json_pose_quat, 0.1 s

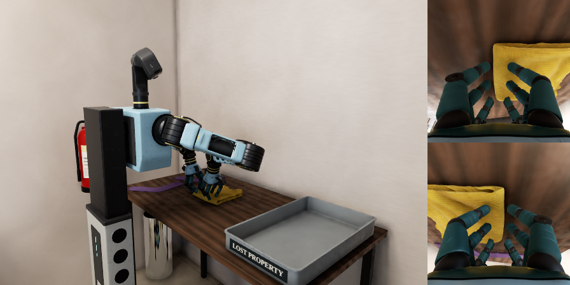R 376 -51 48, 10 26 -96, -99 0 -10, 27, tips 18 -21 131, 19 22 131, -19 22 131, -19 -22 131. L 375 55 47, 10 -26 -96, 99 0 10, 27, tips 18 22 131, 19 -22 131, -19 -22 131, -19 22 131. Base. Camera -483 -1104 562, 63 75 -18, 77 -64 0
{"right": {"position": [0.376, -0.051, 0.048], "rotation": [0.128, -0.706, 0.694, 0.057], "gripper": 0.027, "thumb": [0.018, -0.021, 0.131], "index": [0.019, 0.022, 0.131], "middle": [-0.019, 0.022, 0.131], "ring": [-0.019, -0.022, 0.131]}, "left": {"position": [0.375, 0.055, 0.047], "rotation": [0.128, 0.706, 0.695, -0.056], "gripper": 0.027, "thumb": [0.018, 0.022, 0.131], "index": [0.019, -0.022, 0.131], "middle": [-0.019, -0.022, 0.131], "ring": [-0.019, 0.022, 0.131]}, "base": [0.000, 0.000, 0.000]}

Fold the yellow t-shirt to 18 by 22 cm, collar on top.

{"right": {"position": [0.376, -0.051, 0.046], "gripper": 0.026, "index": [0.019, 0.021, 0.131]}, "left": {"position": [0.375, 0.055, 0.045], "rotation": [0.128, 0.705, 0.695, -0.056], "ring": [-0.019, 0.021, 0.131]}}
